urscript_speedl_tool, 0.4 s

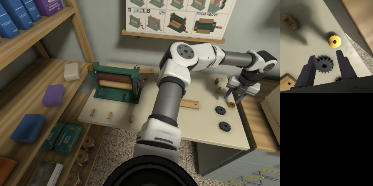R 456 541 420, -1 100 -1, 83 0 -56, 40. Base. Head 10 50. Camera 605, 0 76 65, 100 0 0

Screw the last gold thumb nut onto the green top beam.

speedl(in_tool([0.024, 0.045, 0.042, 0.02, 0.00, -0.11]), a=5)
rq_move(163)
set_base([0.000, 0.000, 0.000])
set_head([0.00, 0.00])
